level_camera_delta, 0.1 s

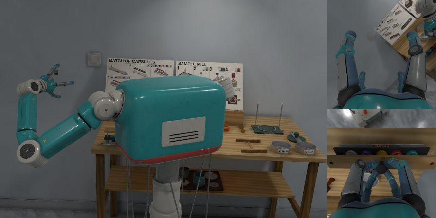R -142 738 1862, 0 100 2, -70 -1 71, 18, tips 0 -16 122, 16 0 122, 0 16 123, -16 0 122. L -469 459 1693, 32 7 94, 95 -2 -32, 126, tips 0 73 123, 73 0 123, 0 -73 123, -73 0 123. Base. Camera 844, 1 32 95, 100 -4 0

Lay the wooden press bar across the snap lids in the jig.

R500511500500500500485t500520488i473499482m499470479r529499481 L500500500 B500500500
